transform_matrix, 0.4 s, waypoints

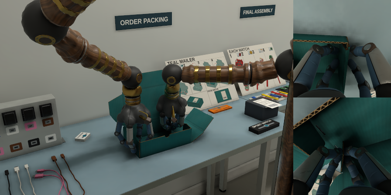R 649 -87 44, 30 -18 -94, 93 27 25, 1, tips 0 -9 177, 11 3 178, 0 11 178, -10 -1 176. L 602 117 33, -2 0 -100, -71 70 1, 34, tips 0 29 180, 25 -1 178, 0 -24 174, -31 4 173. Base. Camera -293 558 590, 82 -46 -34, -50 -87 -4
right matrix: -0.214 0.930 0.300 0.649 0.945 0.275 -0.179 -0.087 -0.249 0.245 -0.937 0.044; gripper: 0.001; thumb: 0.000 -0.009 0.177; index: 0.011 0.003 0.178; middle: 0.000 0.011 0.178; ring: -0.010 -0.001 0.176
left matrix: -0.704 -0.710 -0.020 0.602 -0.710 0.705 -0.003 0.117 0.016 0.012 -1.000 0.033; gripper: 0.034; thumb: 0.000 0.029 0.180; index: 0.025 -0.001 0.178; middle: 0.000 -0.024 0.174; ring: -0.031 0.004 0.173
base: 0.000 0.000 0.000

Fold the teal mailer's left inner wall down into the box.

right matrix: -0.214 0.936 0.280 0.648 0.946 0.270 -0.178 -0.087 -0.243 0.227 -0.943 0.035; gripper: 0.000; thumb: 0.000 0.011 0.163; index: -0.023 0.000 0.153; middle: 0.001 -0.022 0.154; ring: 0.017 0.000 0.156
left matrix: -0.704 -0.710 0.013 0.609 -0.710 0.705 -0.005 0.116 -0.006 -0.013 -1.000 0.035; gripper: 0.022; thumb: 0.000 0.020 0.175; middle: 0.000 -0.031 0.172; ring: -0.031 0.004 0.172
